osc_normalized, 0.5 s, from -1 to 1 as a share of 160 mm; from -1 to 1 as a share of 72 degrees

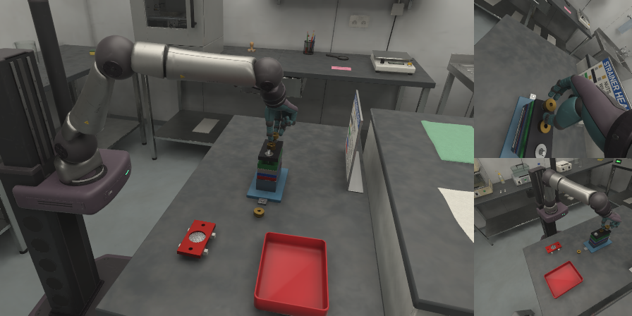R 643 95 151, -1 0 -100, 38 92 0, 37, tips 15 21 124, 24 72 126, 7 73 125, -10 40 65, -22 39 57. Base. Camera 647 -813 573, -11 87 -49, 99 13 1

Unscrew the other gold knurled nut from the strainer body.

[-0.001, 0.000, 0.001, -0.006, -0.002, -0.649, 0.23, 0.000, 0.000, 0.000, 0.000, 0.000, 0.000, 0.000, 0.000, 0.000, 0.000, 0.000, 0.008, 0.000, 0.000, 0.000, 0.000, 0.000, 0.000]
